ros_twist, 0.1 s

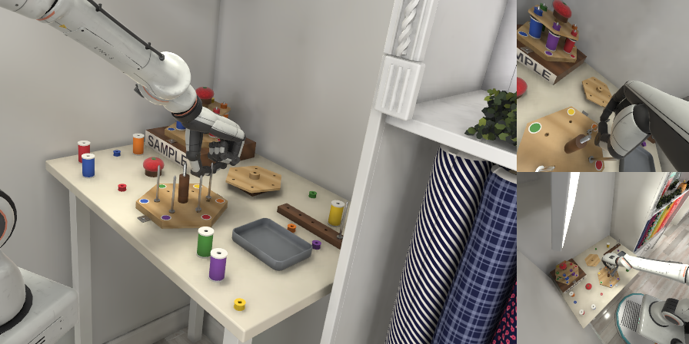R 567 -170 86, 6 -6 -100, 91 -41 8, 0, tips 24 55 154, 26 76 156, 9 64 89, -14 61 80, -32 60 72. Camera -412 -619 587, 86 30 -41, 37 -92 12

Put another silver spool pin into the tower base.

twist: {linear: {x: -0.001, y: 0.001, z: -0.015}, angular: {x: 0.00, y: 0.00, z: 0.00}}
gripper: {position: 0.000}
thumb: {thumb_x: 0.000, thumb_y: 0.000, thumb_z: 0.000}
index: {index_x: 0.000, index_y: 0.000, index_z: 0.000}
middle: {middle_x: 0.000, middle_y: 0.000, middle_z: 0.000}
ring: {ring_x: 0.000, ring_y: 0.000, ring_z: 0.000}
little: {little_x: 0.000, little_y: 0.000, little_z: 0.000}
